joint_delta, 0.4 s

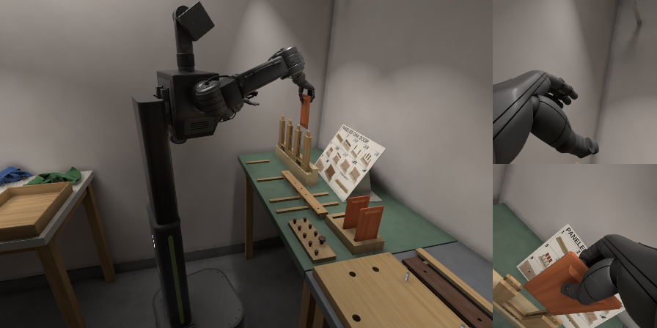R joints 112 7 -110 67 82 -70 72, 650 0 415, 0 0 -100, 99 -15 0, 8, tips 13 28 105, 17 49 105, 3 49 105, -11 47 102, -23 44 91. L joints -3 32 -15 137 127 45 -64, 499 221 415, 95 -29 -12, -29 -66 -69, 62, tips 13 -2 104, 18 -77 105, 3 -77 106, -11 -78 102, -23 -78 91. Torso joints 924. Base. Camera -250 -1015 640, 44 80 -39, 87 -48 0

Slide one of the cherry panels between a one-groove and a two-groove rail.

R477503492511481517513492t497516494i500489496m501496498r500499500l500499500 L500500500500499500500500t500500500i500499500m500500500r500500500l500499500 B500500500
